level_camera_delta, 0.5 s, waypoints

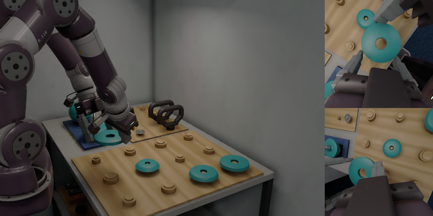R -111 438 944, 11 87 47, 80 21 -57, 0. L -203 445 993, 32 92 -22, -56 -1 -83, 89. Base. Camera 579, 0 33 94, 100 -1 0

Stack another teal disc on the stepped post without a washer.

R449471626502480504500 L457471607499481498495 B500500500
